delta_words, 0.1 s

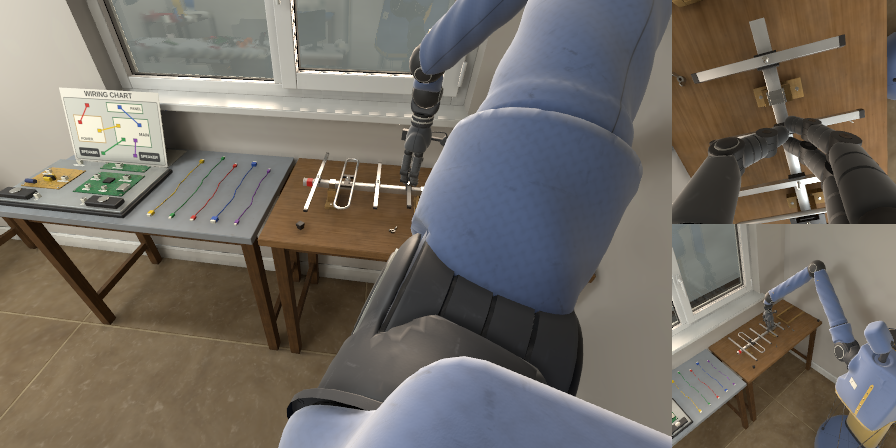R 239 533 858, -1 100 0, -44 0 -90, 0, tips 0 -6 174, 15 10 177, -15 10 177. Base. Head -63 40. Camera 653, 0 64 76, 100 0 0

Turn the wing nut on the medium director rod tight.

R right 1 up 1 near 1 cw 10t500513493i500485494m500486493 B500500500
